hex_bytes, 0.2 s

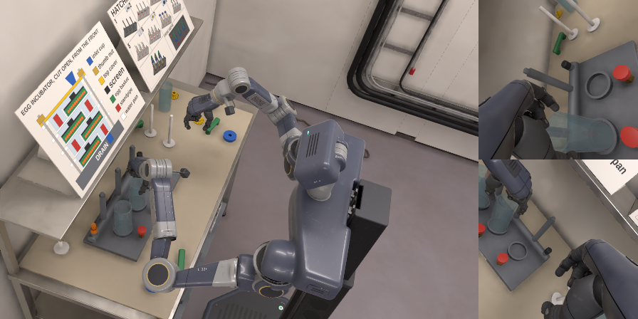R 63 1226 1199, 0 100 -1, -100 0 -6, 25, tips 15 19 124, 15 74 125, 7 44 74, -10 40 66, -22 39 59. L -106 1336 1020, -24 97 -4, 23 1 -97, 42, tips 15 -7 124, 15 -85 125, 6 -43 74, -9 -40 65, -21 -38 58. Base. Camera 2344, 13 75 65, 99 -17 0

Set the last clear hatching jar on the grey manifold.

800800800800800800BE380080080080080080080080080080080080080080080087F8226C9800800800908800800800800800800800800800800800800800800800800800800
